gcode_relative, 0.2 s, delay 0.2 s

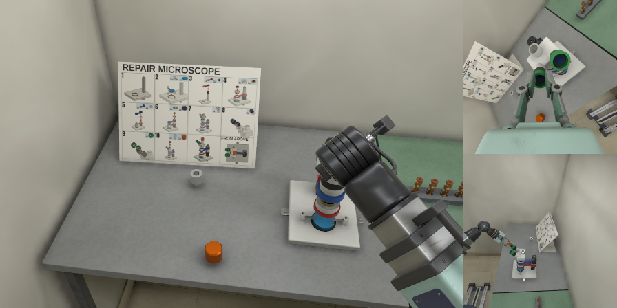R 345 -500 314, -10 -72 -68, -71 53 -46, 20. Base. Camera 486 142 891, 9 -73 -67, -99 -12 1

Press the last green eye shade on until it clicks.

G91 G1 X0.7 Y1.0 Z2.1 A0.0 B0.0 C0.0 S19.1
